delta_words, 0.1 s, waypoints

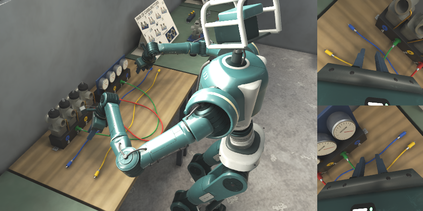R -97 929 1443, -33 86 38, 76 0 65, 30. L -294 929 927, -49 87 -6, -11 0 99, 30. Base. Camera 1023, 0 64 77, 100 -1 0

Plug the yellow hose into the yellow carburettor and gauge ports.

R right 44 down 6 away 40 cw 12 L right 25 down 7 near 50 ccw 14 B501500500
